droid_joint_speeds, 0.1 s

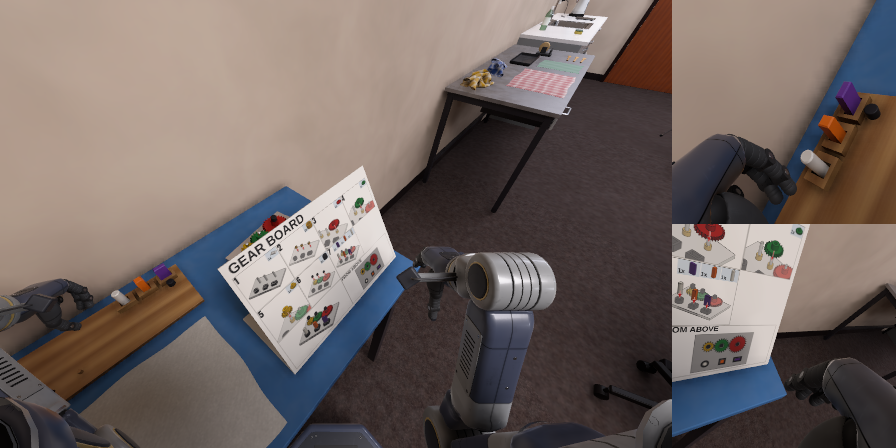R joints -9 18 6 135 -4 -115 0, 387 -181 1010, 0 0 -100, 100 0 0, 96, tips 15 -12 123, 21 106 124, 4 106 125, -13 107 122, -28 104 102. L joints 76 30 -15 95 33 -94 -32, 357 555 943, 1 -1 -100, -96 -28 0, 33, tips 15 -22 124, 23 -71 126, 6 -71 125, -10 -40 66, -21 -39 60. Torso joints 614. Base. Head 0 46. Camera 113 2 1477, 70 0 -72, 0 -100 0

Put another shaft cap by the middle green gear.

[0.00, 0.00, 0.00, 0.00, 0.00, 0.00, 0.00, 0.00, 0.000, 0.000, 0.000, 0.000, 0.000, 0.000, 0.000, 0.000, 0.000, 0.000, 0.000, 0.000, 0.000, 0.000, 0.000, 0.26, 0.32, 0.22, -0.56, 0.12, 0.02, -0.34, 0.65, 0.000, 0.000, 0.000, 0.000, 0.000, 0.000, 0.000, 0.000, 0.000, 0.000, 0.000, 0.000, 0.000, 0.000, 0.000, 0.000, 0.000, 0.000, 0.00, 0.00, 0.00]
